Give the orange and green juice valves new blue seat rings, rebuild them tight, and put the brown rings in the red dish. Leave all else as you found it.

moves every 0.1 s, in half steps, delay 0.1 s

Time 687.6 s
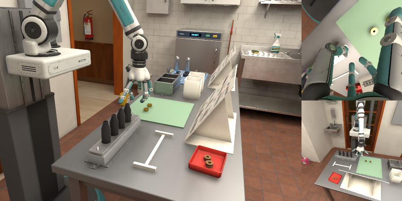C521 R494598500500600499594500467041t500473647i611464631m517523646r483523646l387464629e436451500

R533540596t500504498m498497499r502497499l501500500
R534540598t500511495i499500500m494492496r506491496l503501502
R534538594503500501500t500500501i501500499m500500501r500499500l499500499
R532536586t500495503i502500498r498502502
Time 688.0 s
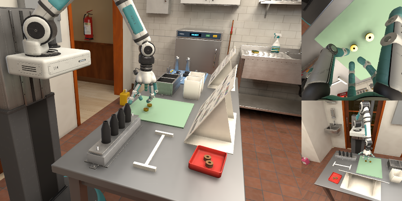C521 R501607521500600499594500467026t500481643i609464633m513518644r487517644l389464630e445459511

R524528569t500492503
R516518546
R507508524
R501502509
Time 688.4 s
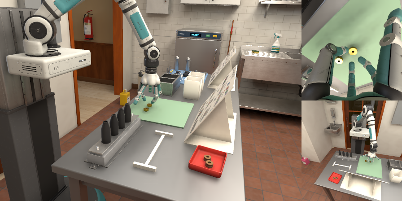C521 R505611532499600499594500467038t500473646i610465632m516522647r484522647l387464629e449465516

hold
hold
hold
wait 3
R499512498
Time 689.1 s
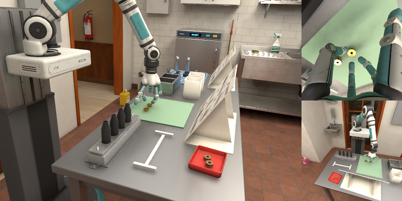C521 R506612533500600500594500467038t500473646i610465632m516522647r484522647l387464629e449465517

R499526498
R497528499
R497522499t500501501i503499497m499498500r502498500
R497514499t500504501m497496500r503495500
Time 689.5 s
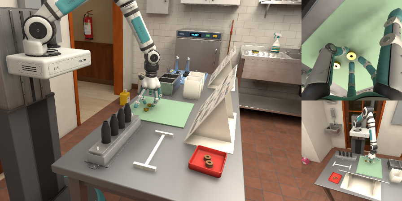C521 R506617533500600500594500467038t500473647i610465632m516522647r484522647l387464629e452469518

R496506498t500505500m497495500r504495500
Rt500506500m497495500r504495500
R497498499t500506500m497495500r504495500
Rt500506500m496495500r504495500
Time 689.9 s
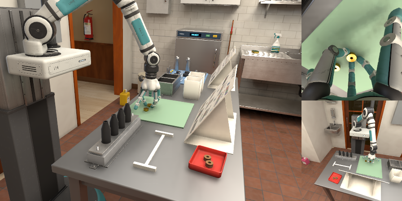C521 R506618533500600500594500467025t500479647i610464632m512516647r488517648l387464629e453470518

Rt500501499m496495499r501499499
R497496499t500504497i502499498m498498498r503496497l501500501
R495484496t500507496i499500500m497497497r504494496l505501505
R488466488t500506498i498500502m498498498r503496498l506501505
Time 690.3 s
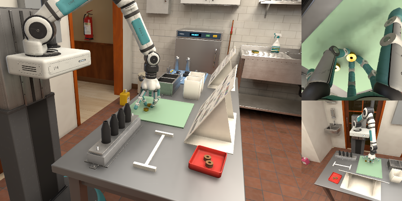C521 R506618533500600500594500467023t500479647i610464632m511515647r488516647l387464629e452469518

R465456465i498501502l506502505
R444454440i499500501
R434460423r503495498l504502503
R438464414l505501503
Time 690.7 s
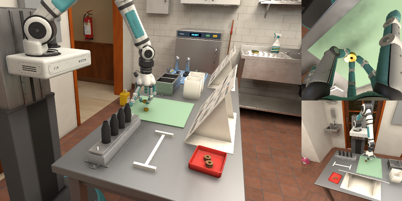C521 R497609524500600500594500467023t500480647i608465634m511515647r488516648l394466635e446461513

R450466407
R460466401t500505497i499500501r503495497l503501502
R471466396t500506497m497497498l502501502
R480468396i498501501m497496498r503494497l503501502
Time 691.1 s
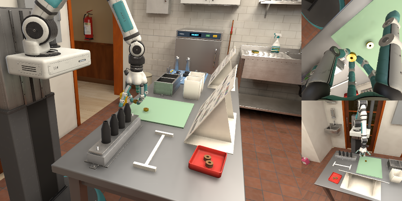C521 R487602503500600501594500467023t500480647i607465635m511515647r489516648l399467638e437452502

R488470400i498501501l503501502
R494472411i498501501
R498480434i495502503
R501488458i494502504r504495497l501500501
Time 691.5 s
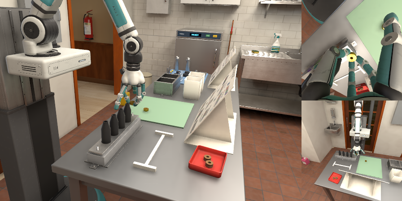C521 R486596483500600501594500467023t500480647i604466636m511515647r488516648l401468640e431448492

R501492481
R499496494
hold
hold
hold
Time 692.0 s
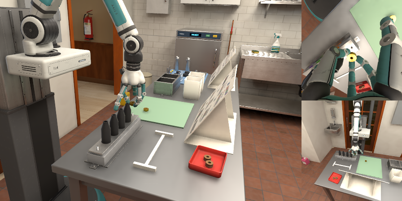C521 R486595479500600500594500467023t500480647i598468640m511515647r489516647l402468641e430448490

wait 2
R497510499
R497522499
R499532498498500501500
R499536498
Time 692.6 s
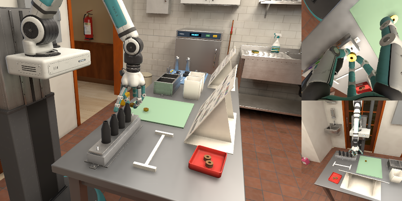C521 R486599479499600500594500467023t500480647i598468640m511515647r489516647l402468641e434450490

R497530499
R497522499
R497516499
R497514499499502498500i499500501r502494497
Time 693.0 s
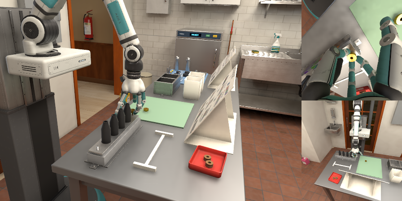C521 R486605479499600499594501467023t500480647i598468640m511515647r489516647l402468641e438453489

R497508499499516498500
R497500499500532500500
R497498499500538500500
R497500499500538500500t500504498m497498498r502496498
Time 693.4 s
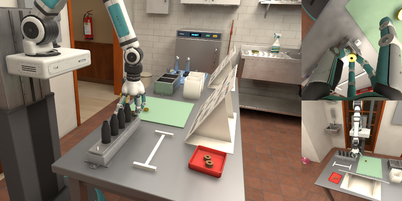C521 R486607479499600499588500453023t500480647i598468641m511515647r489516647l402468641e439454489

R497500499502538499500t500501499m499499499r501499499
R497500499502536499500t500499500m501500500r500501500
R496498498500522500500m501501500
Rt500499500r499500500
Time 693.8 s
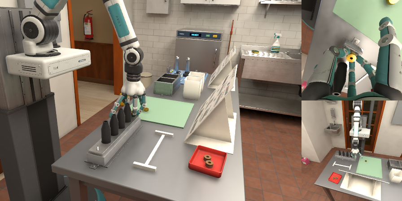C521 R486607479499600499574500433024t500479647i597468641m512515647r488517647l402468641e439454489

R497498499t500499500m500502500r499501500
Rt500497500m501503500r498502500
Rt500494500i505498496m503506500r496505500l495499497
Ri510497493l490497493
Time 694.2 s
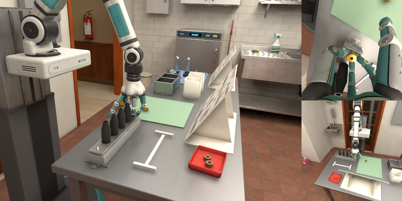C521 R486607479499600499572500430031t500476647i598468640m514518647r486519647l401468640e439454489

Ri512496491l489497492
Ri510497492l491497493
Ri506498495l494498495
Ri504499497r500500499
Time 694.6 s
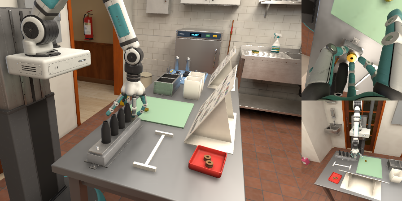C521 R486607479499600499572500430038t500473647i610464632m516522647r484522647l390464632e439454489

R497484499l498499498
R498468501
R504456514i501500499l499500499
R509452532502500499500
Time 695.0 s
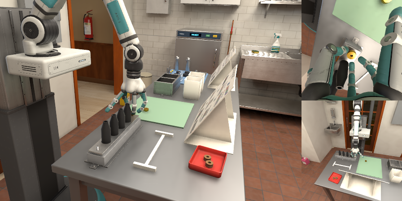C521 R486602480499600499572500430038t500473647i611464631m516522647r484522646l388463630e437452489

R510460533508496493500
R506472526514488485500i502499498
R505482520518484480500
R503484517519484477500
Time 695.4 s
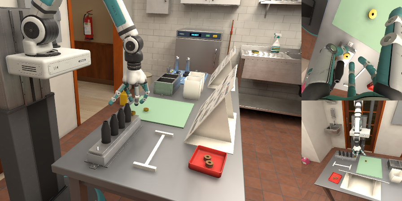C521 R489595487506600506576499435038t500473647i611464631m516522647r484522646l387464629e430448492

R504484519519484477500
R505484520519484477500
R506484522521482476500
R506482526521482473500
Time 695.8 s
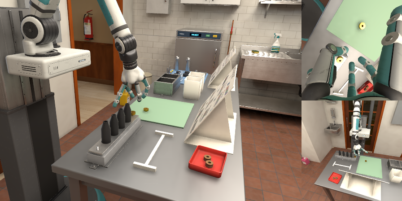C521 R491591493522594524583494445038t500473647i613463629m516522647r484522646l387464629e425445489

R508480530521482473500
R509478532520480474500
R509480527521480473500
R508486521521482473500
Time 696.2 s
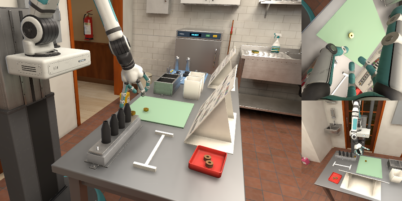C521 R493588499534585540588486455038t500473647i613463629m516522647r484522646l387464629e424445488

R507498519518486480500
R506508522511490487500
R504516519
R501524509
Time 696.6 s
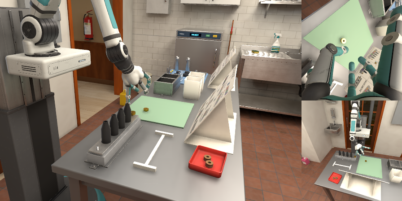C521 R495588504540576552590480461038t500473647i613463629m516522647r484522646l387464629e429448485

R497520502502500499500
R497508499
hold
hold
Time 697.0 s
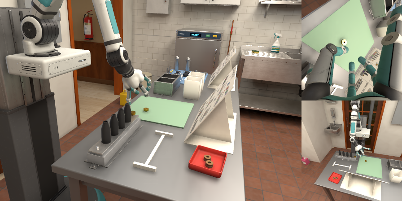C521 R495591505540575552590479461038t500473647i613463629m516522647r484522646l387464629e433450484

R507498500
R519498496
R531498475
R538498450
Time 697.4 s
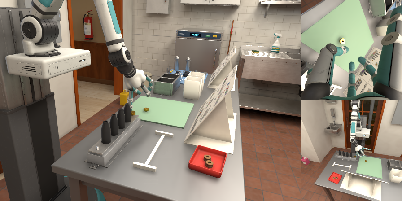C521 R498591504540575552590480461038t500473647i613463629m516522647r484522646l387464629e434451484

R534498436
R528500433l492506496
R503500454l491502494
R481498488l492499493
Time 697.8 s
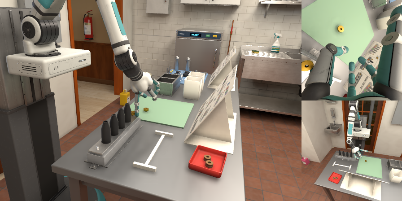C521 R505592493540575553589480460038t500473647i613463629m516522647r484522646l391464632e436454478

R464496526l496499497
R456498551
R461498560
R469498562l506499506
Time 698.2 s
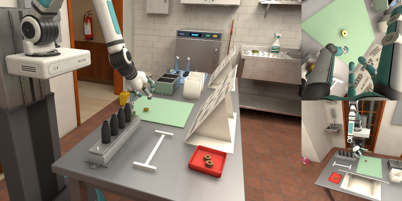C521 R498591498540576552590479462038t500473647i613463629m516522647r484522646l379465622e434452480

R495500542l510499509
R514500512l504500504
R531498475l501499500
R539498447l499500499
